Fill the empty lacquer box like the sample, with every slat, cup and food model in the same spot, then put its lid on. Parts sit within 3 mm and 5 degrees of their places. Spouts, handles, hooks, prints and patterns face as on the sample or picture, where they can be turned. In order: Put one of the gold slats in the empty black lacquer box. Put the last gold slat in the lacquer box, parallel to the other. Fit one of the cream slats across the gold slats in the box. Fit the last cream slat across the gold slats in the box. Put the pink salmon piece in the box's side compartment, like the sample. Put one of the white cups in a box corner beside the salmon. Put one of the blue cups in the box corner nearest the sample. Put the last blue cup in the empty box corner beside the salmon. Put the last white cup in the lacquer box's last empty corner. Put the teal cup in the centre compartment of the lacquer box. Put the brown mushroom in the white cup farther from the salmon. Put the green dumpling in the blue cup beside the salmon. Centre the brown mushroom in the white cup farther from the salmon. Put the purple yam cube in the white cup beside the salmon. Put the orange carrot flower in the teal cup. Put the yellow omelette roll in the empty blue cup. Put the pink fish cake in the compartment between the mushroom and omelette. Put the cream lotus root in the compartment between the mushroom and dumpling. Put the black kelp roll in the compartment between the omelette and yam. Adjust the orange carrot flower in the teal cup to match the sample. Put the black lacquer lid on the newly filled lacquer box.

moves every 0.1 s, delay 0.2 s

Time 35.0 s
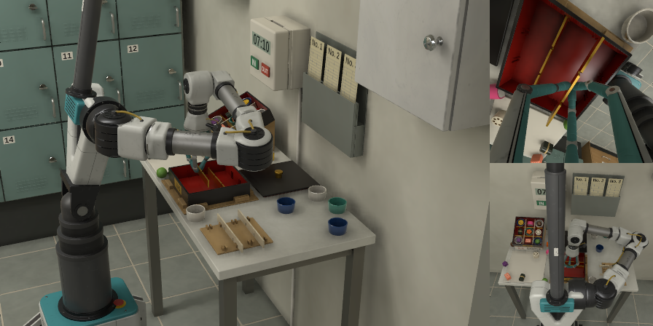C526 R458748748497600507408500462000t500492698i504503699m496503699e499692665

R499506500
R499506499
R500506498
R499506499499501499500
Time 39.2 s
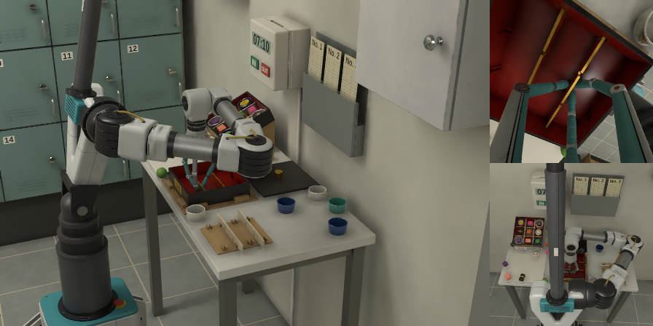C526 R458763747500600500407500462013t500487699i511507699m489507699e499700669

Ri501500500m499500500
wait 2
R498495501
R498490500
R499482500
R500476497e500485493
R504468487
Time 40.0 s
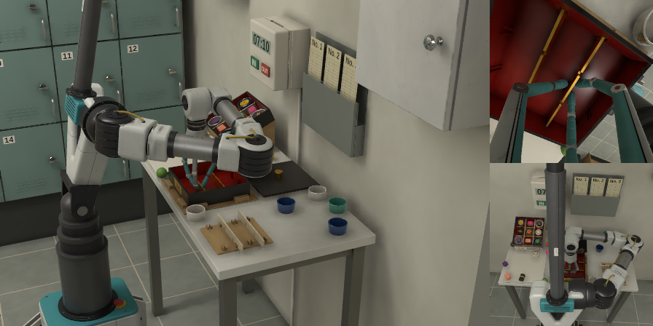C526 R458762747500600501407500462016t500486699i512507700m488507699e499699669

R508462474
R513465458
R518472445
R521482437
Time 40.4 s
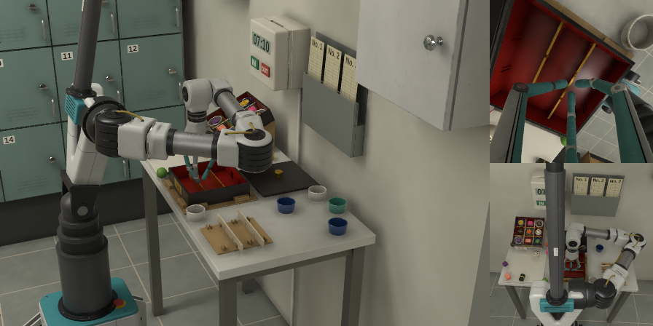C526 R459753744500600501407500462016t500486699i512507700m488507699e499694665

R523489433
R523493432
R523495432
R522496432
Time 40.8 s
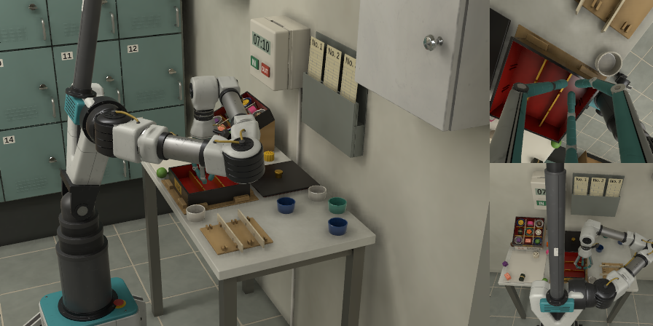C526 R466746725500600501407500462016t500486699i512507700m488507699e491691641

R522496432
R523497432
R523498433
R521502437
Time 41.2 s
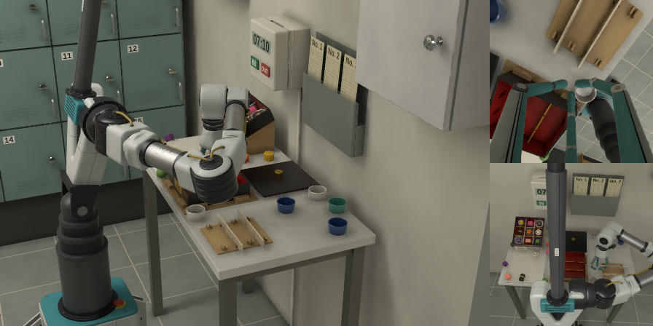C526 R474745700500600501407500462016t500486699i512507700m488507699e466690611

R518507444499501499500
R513511460
R508514476
R503511490
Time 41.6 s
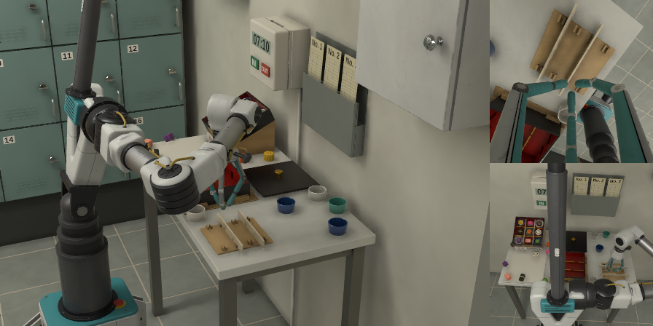C526 R481746681500600501407500463016t500486699i512507700m488507699e446688598

hold
hold
hold
hold
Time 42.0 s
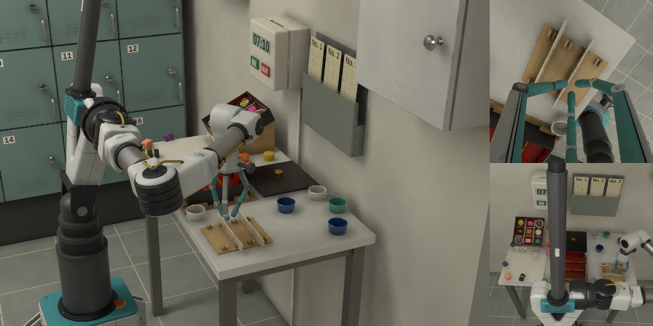C526 R483750676500600500407500463016t500486699i512507700m488507699e443687597

R499502501t500499500i501500500m499501500
R499508501
R499517501
R499524501500499500500
R499525501
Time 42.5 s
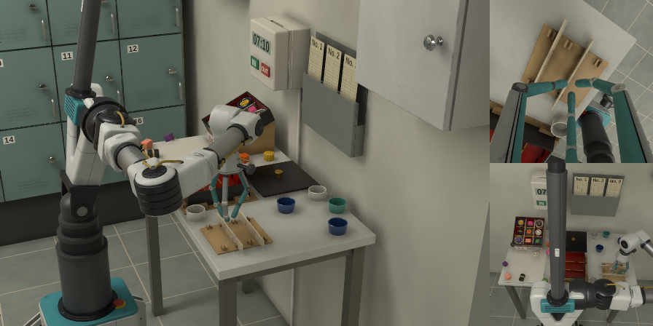C526 R483751676500600500407501463017t500485699i513507700m487508699e443687597

R499522501
R499516501500500500500
R499511501
R499506501
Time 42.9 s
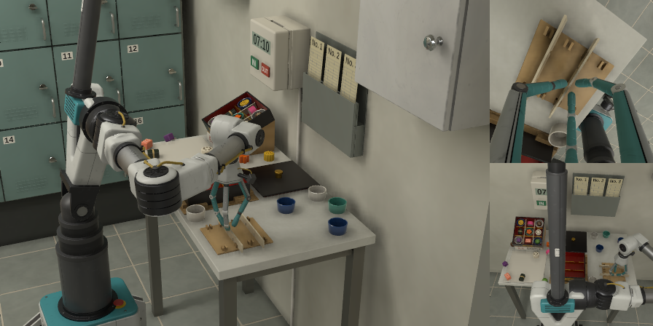C526 R483759677500600500407500462018t500485699i513507700m487508699e443687597

hold
hold
hold
hold
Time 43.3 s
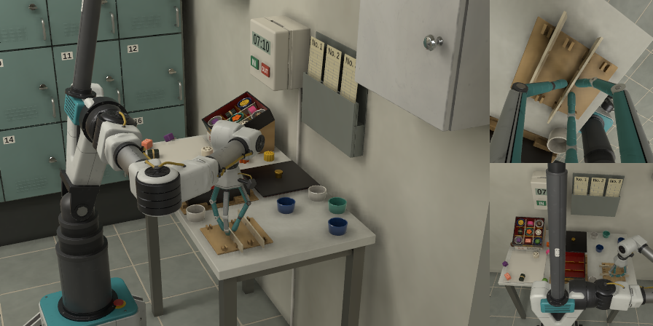C526 R483762677500600500407500462018t500485699i513507700m487508699e443687597

Rt500505500i495498500m504498500
hold
Rt500505500i496497500m504497500
Rt500505500i496497500m504497500
Rt500505500i496497500m504498500
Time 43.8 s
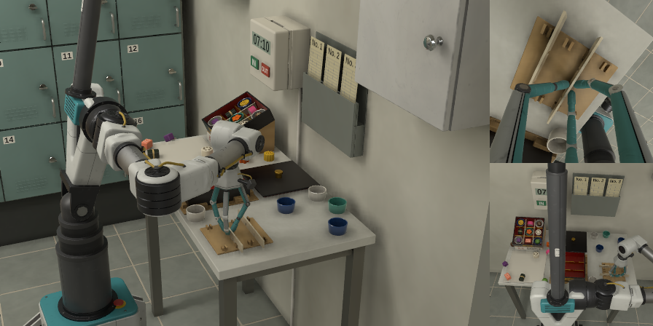C526 R483762677500600500407500462008t500490699i509505700m490506699e443687597

Rt500499500i500499500m504497500
Rm504497500
Ri501500499m505496499
Rt500508498i492495497m506496497
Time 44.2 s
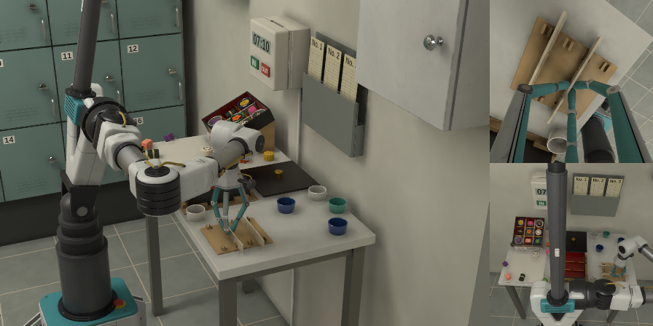C526 R483762677500600500407500462005t500490700i507505700m494504700e443687597

Rt500518493i480489491m516490491
Rt500526489i471483485m525484485
Rt500526489i470482484m528483484
R499496501e500505499
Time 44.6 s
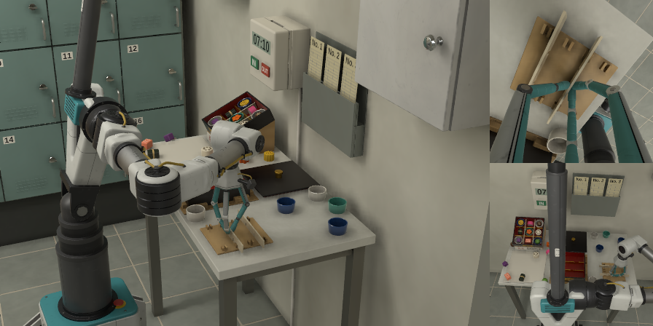C526 R483762677500600500407500462000t500492699i504504699m497504699e443687597

R499490501i471482484e498504499
R498480505500499500500
R496470513500496500500
R494465525500488500500
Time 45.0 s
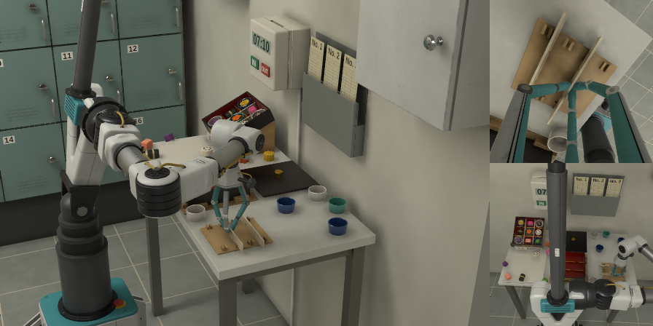C526 R483760677500600500407500462000t500493699i504504699m497504699e443688597

R491468538499477501500
R489474548499467501500
R488481553499462502500
R487485555500459502500
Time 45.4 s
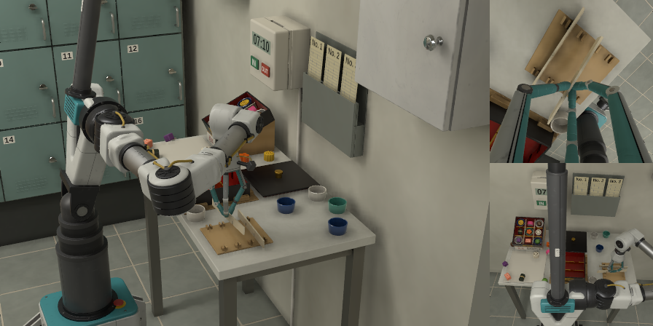C526 R481750687499600500417499445000t500493699i504504699m497504699e455689603

R487487556500459502500
R486488556500458502500
R487489557501458502500e548501554
R487489556501458503500
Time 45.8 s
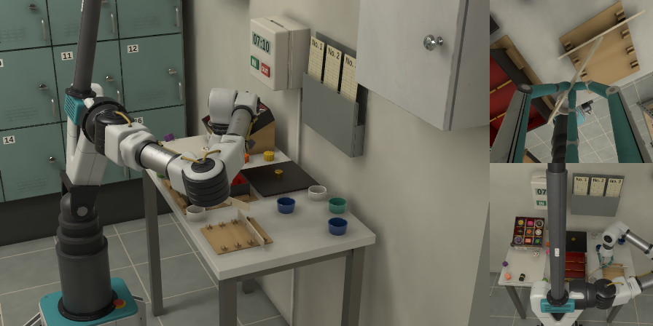C526 R477746704498600499449498414000t500493699i504504699m497504699e475691619

R486490556502459503500
R486491556502459503500
R486492556502458502500e530498560
R487495556502461502500e525490558
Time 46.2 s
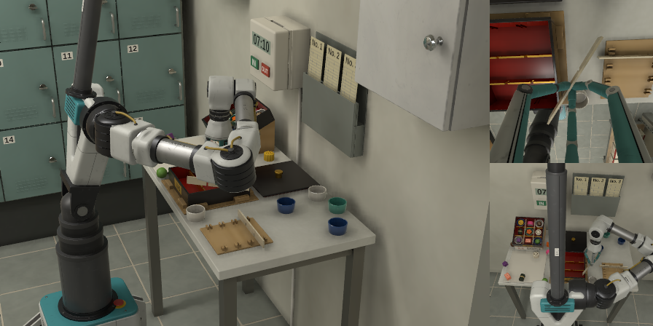C526 R474743720496600498488498401000t500493699i504504699m497504699e486691633

R487500555502466502500e520489556
R489507545501475501500
R492513529
R496513513501493500500
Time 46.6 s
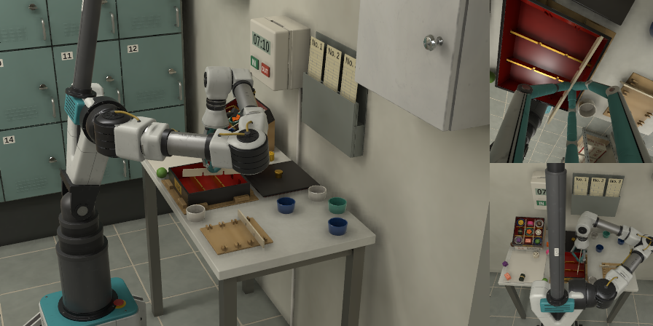C526 R470742737494600498529499404000t500493699i504504699m497504699e496689653

R498509504
hold
hold
hold
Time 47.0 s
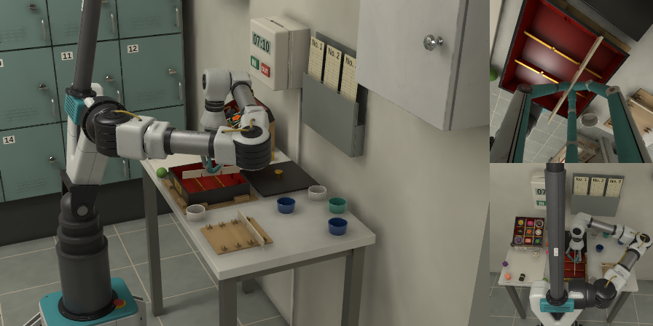C526 R469746742494600498538500408000t500493699i504504699m497504699e498690661

hold
R498502500500501500500
R498504500500502500500
R498506500
R498507500
R499507501
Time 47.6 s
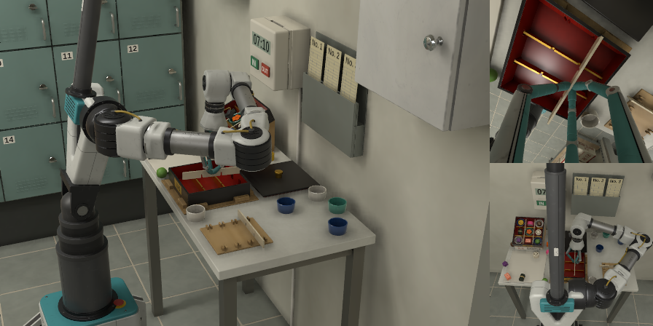C526 R469747742494600498537500407000t500493699i504504699m497504699e498691660

R500506501
R500505501500500498500
R499505501501500497500
R497506500502500496500
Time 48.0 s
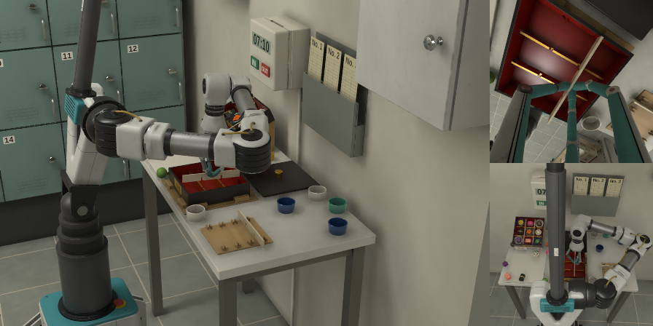C526 R469749742494600498537500407000t500493699i504504699m497504699e498692660

R497507500502500495500
R497510499
R497512500501500497500
R497515500
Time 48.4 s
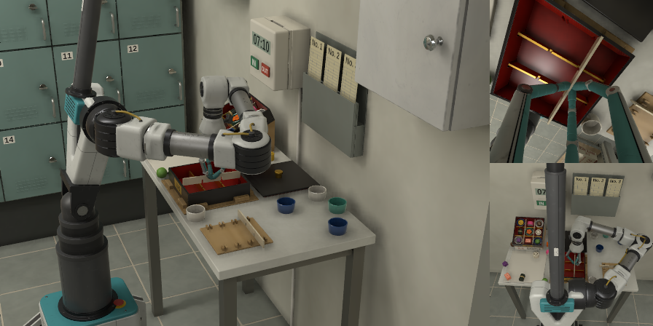C526 R469752742498600500537500407000t500493699i504504699m497504699e497692659

R498516500
R498516500
R499514500
R498512500
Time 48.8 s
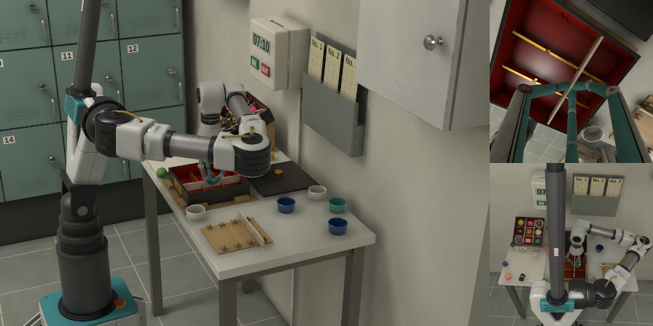C526 R469756742500600500536500407000t500493699i504504699m497504699e497694659

R498508501
R499505501
hold
Rt500524490
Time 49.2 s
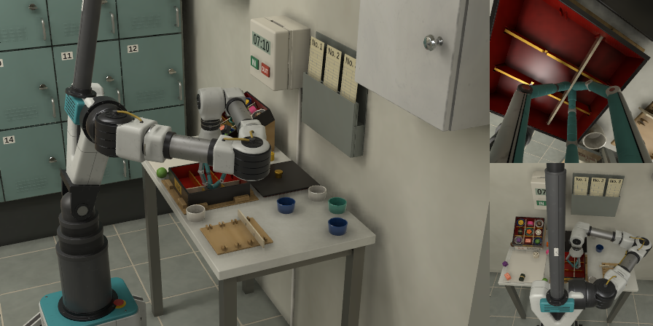C526 R469761742500600500536500407000t500493699i504504699m497504699e497697659

hold
R499501501
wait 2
Rt500512495i485491493m514491493
Rt500499500i500500501m500500501
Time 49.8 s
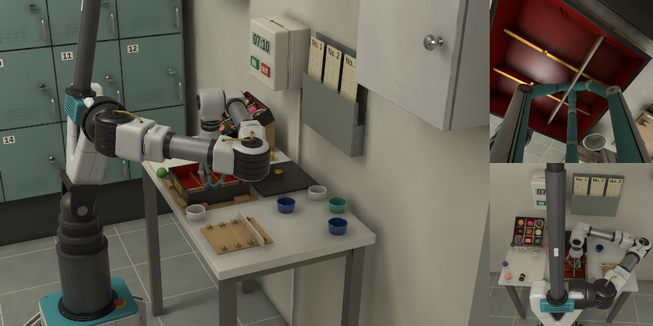C526 R469761742500600500537500407000t500493699i504504699m497504699e497697659

Ri501500500m499500500
R499501500t500499500i501500500m499500500
Rt500499500i501500499m499500499
Rt500498499i502500499m498501499
Rt500495500i505502500m494502500
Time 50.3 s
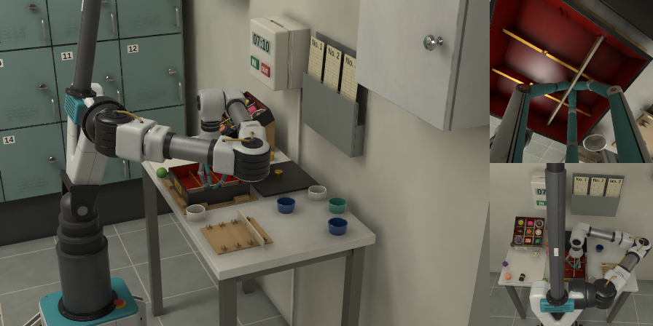C526 R469762742500600500537500407004t500490699i506506699m494505699e497697659

Rt500495500i505502500m493502500
Rt500497501m496501501
Rt500500501i502500500
hold
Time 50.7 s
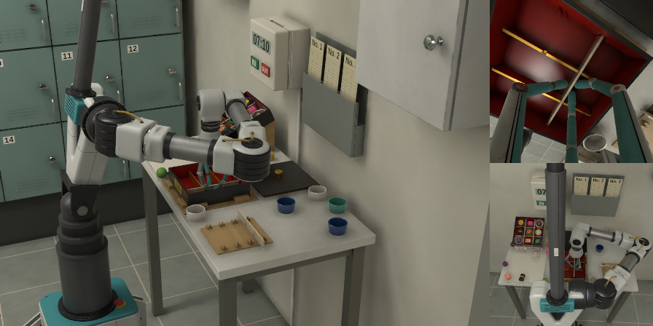C526 R469762742500600500536500407016t500485699i511507699m488508700e497697658

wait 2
R499494501
R499489501
R499481500
R501474496500498500500
